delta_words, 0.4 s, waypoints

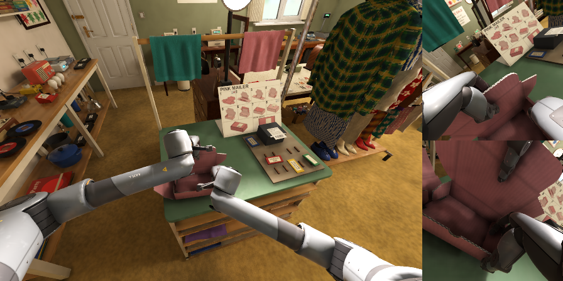R 22 616 379, -3 100 0, -9 0 100, 35, tips 17 10 123, 26 79 125, 6 44 74, -13 41 65. L -57 498 443, 14 99 7, 3 6 -100, 0, tips 16 -36 123, 24 -51 123, 6 -49 123, -13 -47 120. Base. Head -6 43. Camera 1455, 0 68 73, 100 0 0

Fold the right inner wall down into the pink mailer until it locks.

R left 2 down 7 tipaway 2 cw 2 tipright 17 close 1t500501500i500501500m500500500r500500500 L right 1 down 3 tipaway 0t505469486i499512494m500508496r500506497 B500500499 E501500
